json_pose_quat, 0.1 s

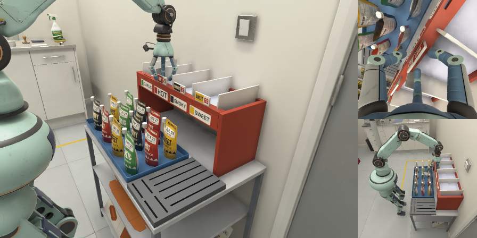R 573 71 299, -3 -1 -100, 100 -2 -3, 51, tips 0 -34 146, 29 17 147, -29 17 146. Base. Camera 57 -773 571, 52 73 -44, 82 -58 2
{"arm": {"position": [0.573, 0.071, 0.299], "rotation": [0.007, -0.713, -0.701, 0.017], "gripper": 0.051, "thumb": [0.000, -0.034, 0.146], "index": [0.029, 0.017, 0.147], "middle": [-0.029, 0.017, 0.146]}, "base": [0.000, 0.000, 0.000]}

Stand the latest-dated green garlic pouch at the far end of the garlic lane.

{"arm": {"position": [0.561, 0.077, 0.325], "rotation": [0.009, -0.713, -0.701, 0.013], "gripper": 0.052, "thumb": [0.000, -0.035, 0.147], "index": [0.028, 0.017, 0.146]}}
